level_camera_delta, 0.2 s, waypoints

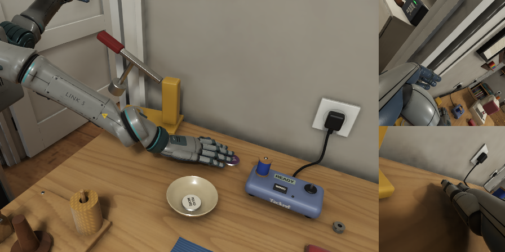R 39 524 562, 28 96 9, 95 -29 11, 27, tips 56 104 75, 27 140 92, 4 151 96, -18 142 92, -39 120 82. L -292 130 779, 59 16 -79, -78 -14 -61, 93, tips 15 10 122, 21 -103 119, 4 -105 123, -13 -106 119, -28 -102 98. Camera 1236, 3 57 82, 100 -5 0

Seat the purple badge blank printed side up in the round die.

R463503498501501501499t500500500i500500500m500497503r500500501l500500500 L500500499500500500500
